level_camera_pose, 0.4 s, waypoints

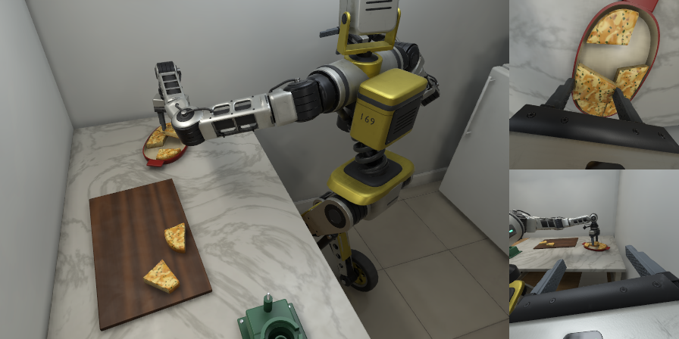R 277 472 1296, -93 7 -37, -37 -17 91, 110. L -278 695 1076, 0 100 0, -100 0 8, 72. Base. Camera 760, 0 64 77, 100 0 0
R569618574407507463463483591110 L430674519500600500400500508072 B500500500

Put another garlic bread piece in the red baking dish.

L430674520500600500400500507071
